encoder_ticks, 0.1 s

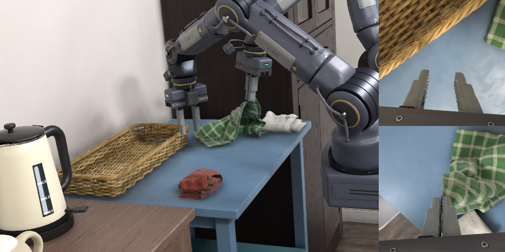R joints -22 18 -4 113 -28 49 -18, 422 -135 926, 17 0 -99, 80 -58 14, 2. L joints -21 56 4 67 -23 67 -6, 560 6 866, 0 -1 -100, -65 -76 1, 33. Torso joints 449. Base. Camera -159 1558 1337, 41 -88 -26, -91 -39 -10
1793,2258,2007,3333,1727,2605,1842,2,1812,2688,2098,2810,1781,2811,1982,33,449,0,0,2048

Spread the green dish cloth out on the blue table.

1739,2257,1971,3458,1626,2470,2003,5,1776,2742,2099,2747,1787,2829,2013,33,449,0,0,2048
